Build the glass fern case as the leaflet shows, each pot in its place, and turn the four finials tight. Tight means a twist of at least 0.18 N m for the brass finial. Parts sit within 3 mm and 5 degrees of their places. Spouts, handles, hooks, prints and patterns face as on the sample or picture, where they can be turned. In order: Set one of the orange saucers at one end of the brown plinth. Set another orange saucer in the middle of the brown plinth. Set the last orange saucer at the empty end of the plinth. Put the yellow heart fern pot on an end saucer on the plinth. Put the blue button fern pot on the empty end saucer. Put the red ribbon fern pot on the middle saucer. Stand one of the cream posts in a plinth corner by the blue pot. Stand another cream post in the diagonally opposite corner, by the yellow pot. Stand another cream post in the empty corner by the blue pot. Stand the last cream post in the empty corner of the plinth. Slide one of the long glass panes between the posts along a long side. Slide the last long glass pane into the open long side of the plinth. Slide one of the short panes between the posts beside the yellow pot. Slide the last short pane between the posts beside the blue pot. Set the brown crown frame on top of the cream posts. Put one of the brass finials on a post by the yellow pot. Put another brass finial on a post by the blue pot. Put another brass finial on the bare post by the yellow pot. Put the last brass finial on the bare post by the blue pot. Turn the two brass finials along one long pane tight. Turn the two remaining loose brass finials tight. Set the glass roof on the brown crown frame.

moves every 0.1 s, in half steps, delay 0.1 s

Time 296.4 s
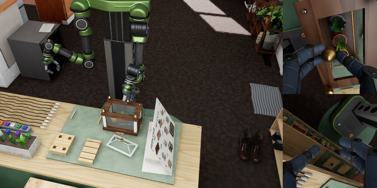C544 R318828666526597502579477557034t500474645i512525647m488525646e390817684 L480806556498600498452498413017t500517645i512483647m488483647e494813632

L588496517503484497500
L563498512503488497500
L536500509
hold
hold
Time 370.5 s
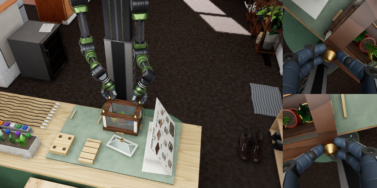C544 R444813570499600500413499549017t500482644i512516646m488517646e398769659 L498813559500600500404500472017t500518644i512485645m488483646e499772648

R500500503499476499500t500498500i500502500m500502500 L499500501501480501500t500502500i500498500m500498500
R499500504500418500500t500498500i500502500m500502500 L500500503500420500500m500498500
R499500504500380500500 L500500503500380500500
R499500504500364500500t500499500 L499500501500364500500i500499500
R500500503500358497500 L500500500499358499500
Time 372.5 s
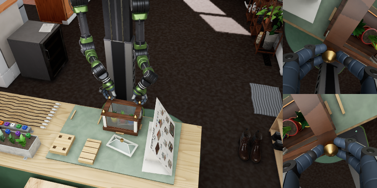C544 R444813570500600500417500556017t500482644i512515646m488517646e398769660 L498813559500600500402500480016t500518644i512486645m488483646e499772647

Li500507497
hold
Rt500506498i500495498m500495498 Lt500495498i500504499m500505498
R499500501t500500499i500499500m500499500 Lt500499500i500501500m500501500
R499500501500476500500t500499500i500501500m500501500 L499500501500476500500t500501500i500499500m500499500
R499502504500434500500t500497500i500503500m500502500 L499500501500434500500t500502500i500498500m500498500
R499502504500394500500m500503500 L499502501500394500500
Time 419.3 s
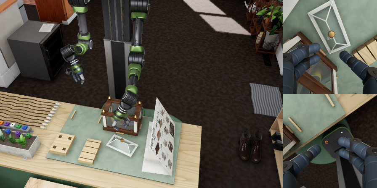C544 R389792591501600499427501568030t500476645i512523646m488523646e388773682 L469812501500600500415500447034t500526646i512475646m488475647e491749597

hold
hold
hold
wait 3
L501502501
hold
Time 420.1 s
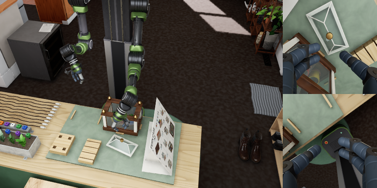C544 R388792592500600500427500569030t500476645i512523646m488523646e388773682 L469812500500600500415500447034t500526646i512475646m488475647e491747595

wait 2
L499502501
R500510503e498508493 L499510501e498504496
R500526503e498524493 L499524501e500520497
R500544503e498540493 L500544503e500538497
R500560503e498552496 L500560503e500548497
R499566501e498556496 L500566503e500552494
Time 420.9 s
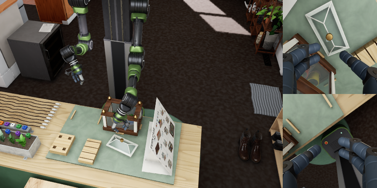C544 R388795592500600500427500569030t500476645i512523646m488523646e388775682 L468815500500600500415500447034t500526646i512475646m488475647e491750595

R499566501e498556496 L499564501e500552494
R499562501e498556493 L499560501e500552497
R500558503e498556493 L500556503e500552497
R500556503e498556493 L500556503e500552497
R500548503e498556490 L500548503e500554497
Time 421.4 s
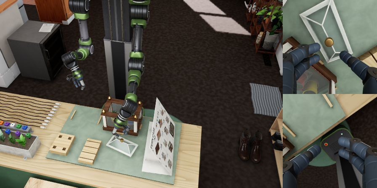C544 R388808592500600500427500569030t500476645i512523646m488523646e389787683 L468828500500600500415500447034t500526646i512475646m488475647e491761595

R501534501e497546486 L501534501e500544497
hold
hold
hold
hold
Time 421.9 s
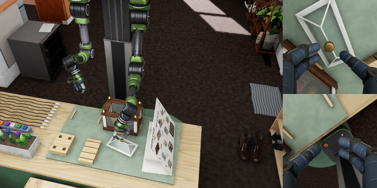C544 R388814592500600500427500569030t500476645i512523646m488523646e388795682 L469834500500600500415500447034t500526646i512475646m488475647e491769595

L499508501
L499516501
L499526501
L499536504
L499540504
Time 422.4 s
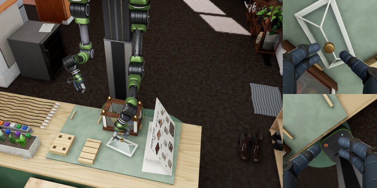C544 R388814592500600500427500569030t500476645i512523646m488523646e388795682 L468837500500600500415500447034t500526646i512475646m488475647e491769594

L499538504
L499530501
L500520500
L500512500499500501500
hold
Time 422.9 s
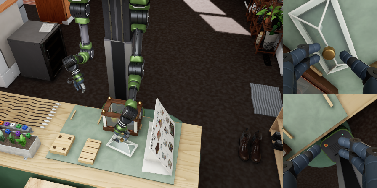C544 R388814592500600500427500569030t500476645i512523646m488523646e388795682 L468843500500600500415500447034t500526646i512475646m488475647e491767593

hold
Lt500495500i500504500m500505500
Li500505500m500506500
Lt500494500
Lt500494500i500505500m500506500
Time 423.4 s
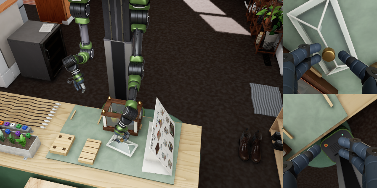C544 R388814592500600500427500569030t500476645i512523646m488523646e388795682 L468843500499600500415499447026t500522646i512478646m488479647e491767593

Lt500494500i500505500m500506500
Lt500494500i500505500m500506500
Lt500497500i500505500m500501500
Lt500500499i500505500
Lt500493498i500503499m500506498
Lt500483493i500510496m500515495
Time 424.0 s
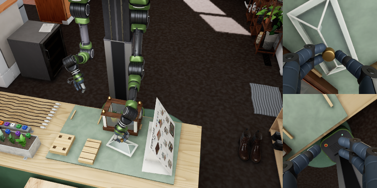C544 R388814592500600500427500569030t500476645i512523646m488523646e388795682 L468843500499600500415499447015t500516646i512485647m488484647e491767593

Lt500477490i500514494m500519493
L500494503t500479490i500514494
L500486503m500518493
L500472503500498500500i500514494
L499456501t500479490i500515494m500520492
L497436503500496500500t500477488i500518492m500522490
L496418504500494500500t500475486i500520491m500524489
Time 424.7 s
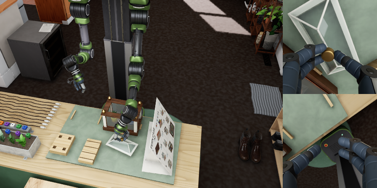C544 R388814592500600500427500569030t500476645i512523646m488523646e388795682 L468840500499600500416499446012t500514645i512485646m488484647e491769595

L492398506500490500500t500474485m500525488
L489382509500488500500t500474486i500521490
L488370513500486500500
L486360517500484500500
L488358530500484500500
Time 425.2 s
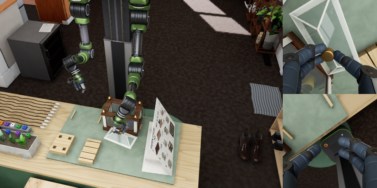C544 R388814592500600500427500569030t500476645i512523646m488523646e388795682 L467820501499600499419499441011t500513644i512485646m488484647e490772598

L490362546500484500500
L492376570501486499500
L496394592503488500500
L499420615503490500500
L504444630503490500500
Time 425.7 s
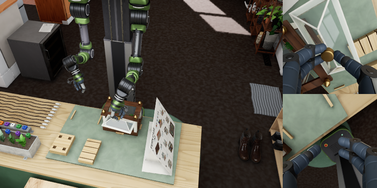C544 R388814592500600500427500569030t500476645i512523646m488523646e388795682 L465793510500600499426499433011t500513644i512485646m488484647e489774601

L506472640501490499500
L507494644501492499500
L508514634501492499500
L509528616503494500500t500475487
L508532585503494500500
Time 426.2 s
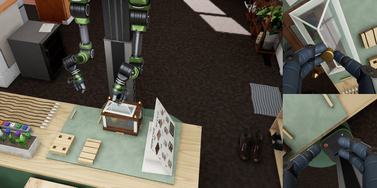C544 R388814592500600500427500569030t500476645i512523646m488523646e388795682 L466787537500600499431499428011t500513644i512485646m488484647e490785618

L507530554
L505522530
hold
hold
hold
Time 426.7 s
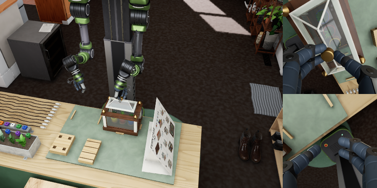C544 R388814592500600500427500569030t500476645i512523646m488523646e388795682 L467792548500600500433500426011t500513644i512485646m488484647e491790629

hold
L499500501501500499500
L497502500504502496500
L499504499507502496500
L499504499507502496500
L499506499
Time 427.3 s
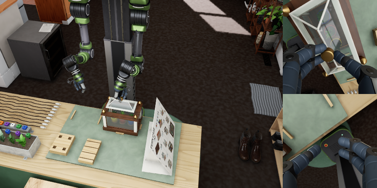C544 R388814592500600500427500569030t500476645i512523646m488523646e388795682 L467792548501600502432503427011t500513644i512485646m488484647e491789628

L499508501t500476488m500526488
L500512503501500499500
L500518503
L500522503
L500526503
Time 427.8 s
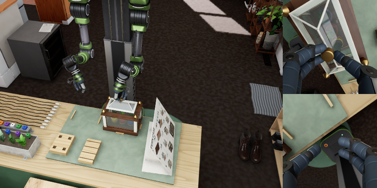C544 R388814592500600500427500569030t500476645i512523646m488523646e388795682 L467794548503600505432505427011t500513645i512486646m488484647e490789628

L500528503
L500530503
L500528503
L500526503
L501518501
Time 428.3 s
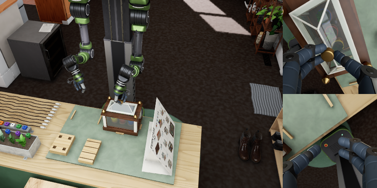C544 R388814592500600500427500569030t500476645i512523646m488523646e388795682 L467800548503600505432506427011t500513645i512486646m488484647e491790631

L500512500
hold
hold
L500504503
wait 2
Lt500488495i500511495m500514494
Lt500500501i500501500m500501500
Lt500501500i500499500m500499500
Lt500502500i500497500m500497500
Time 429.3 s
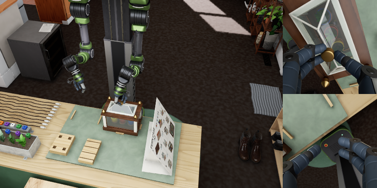C544 R388814592500600500427500569030t500476645i512523646m488523646e388795682 L467802548503600504432505427014t500515645i512485646m488483647e491790632

Lt500503499i500496500m500496500
Lt500508500i500492500m500492500
Lt500509500i500492500m500493499
L500502503t500506500i500496500m500497499
Lt500503500
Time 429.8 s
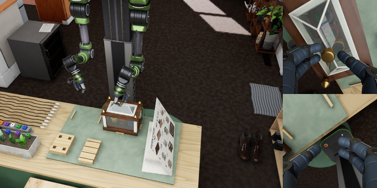C544 R388814592500600500427500569030t500476645i512523646m488523646e388795682 L467803548503600505432505427031t500524645i512476646m488475647e491791632

hold
L500496503t500503500i500497500m500498500
L501490501
L504476501m500498500
L510464501500498500500
L525454499499496501500t500509500i500492500m500491500
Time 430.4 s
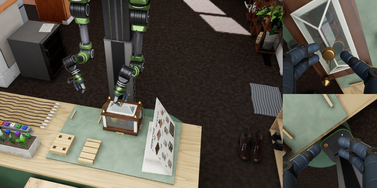C544 R388814592500600500427500569030t500476645i512523646m488523646e388795682 L467801548503600505432505427037t500528645i512473646m488474647e491790631

L549452497497490500500t500517500i500484500m500484500
L579454495496486502500m500485500
L606458492496480502500t500509500
L628464489496476502500
L640466489496474502500
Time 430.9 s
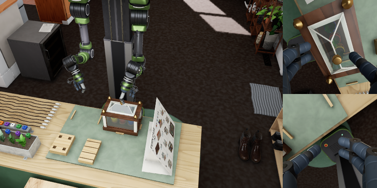C544 R388814592500600500427500569030t500476645i512523646m488523646e388795682 L480791546502600503439503421068t500544645i512458646m488458647e494789628

L640470489496474502500
L630472490496476502500
L607476491497480500500
L579482495497486500500
L549490497499490499500
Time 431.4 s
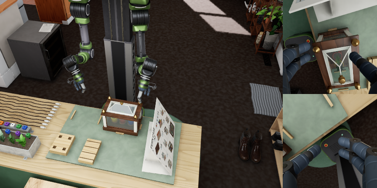C544 R388814592500600500427500569030t500476645i512523646m488523646e388795682 L508785544500600500453500412069t500544645i512458646m488457647e504787623

L525494499
L510498501
hold
hold
hold
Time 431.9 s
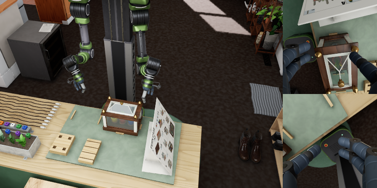C544 R388814592500600500427500569030t500476645i512523646m488523646e388795682 L511784543500600500455500411069t500544645i512458646m488457647e505787622

hold
hold
hold
hold
hold
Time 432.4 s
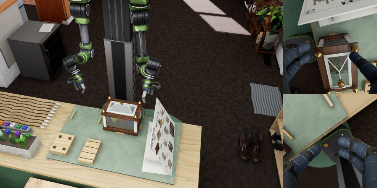C544 R388814592500600500427500569030t500476645i512523646m488523646e388795682 L511784543500600500455500411069t500544645i512458646m488457647e505787622

done
